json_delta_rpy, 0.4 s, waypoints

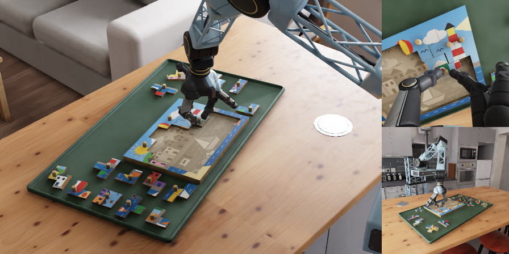R 777 -286 49, 10 -13 -99, -45 -89 7, 16, tips 0 -20 176, 30 117 164, 0 20 179, -30 115 165. Base. Camera 73 1161 1160, 37 -73 -58, -90 -44 -3

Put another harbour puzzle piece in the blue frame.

{"arm": {"position": {"x": -1.2, "y": -10.5, "z": 17.7}, "rotation": {"roll": 0.0, "pitch": 0.0, "yaw": -2.7}, "grip": 0.21, "thumb": {"thumb_x": 0.0, "thumb_y": -9.0, "thumb_z": 0.0}, "index": {"index_x": 0.0, "index_y": 7.1, "index_z": -6.4}, "middle": {"middle_x": 0.0, "middle_y": 6.3, "middle_z": 0.0}, "ring": {"ring_x": 0.0, "ring_y": 9.2, "ring_z": -7.7}}, "base": {"forward": 0.3, "left": 0.0, "turn_left": 0.0}}
